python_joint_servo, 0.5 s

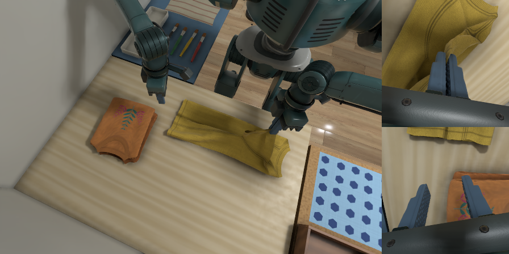R joints 102 74 -109 127 -92 83 -57, 348 -299 142, 0 0 -100, 94 34 0, 44. L joints 103 26 -112 134 -107 75 41, 321 71 127, 24 0 -97, 91 35 23, 3. Torso joints 398. Base. Camera 628 -90 684, -35 -13 -93, -39 92 1
right.servo_j([1.785, 1.299, -1.896, 2.221, -1.598, 1.444, -0.999])
right.gripper.move(0.044)
left.servo_j([1.792, 0.452, -1.949, 2.337, -1.861, 1.312, 0.718])
left.gripper.move(0.003)
torso.move(0.398)
base.move(0.000, 0.000, 0.000)

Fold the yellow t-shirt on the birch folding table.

left.servo_j([1.760, 0.416, -1.975, 2.367, -1.949, 1.336, 0.837])
left.gripper.move(0.000)
